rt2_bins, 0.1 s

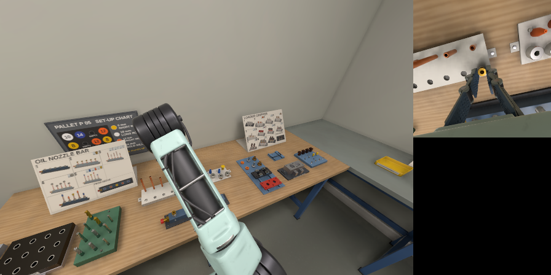R 543 57 53, 0 0 -100, 0 -100 0, 19. Base. Camera 3 102 740, 77 -31 -55, -37 -93 0

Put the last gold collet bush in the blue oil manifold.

0 122 119 136 128 128 128 255 128 128 128
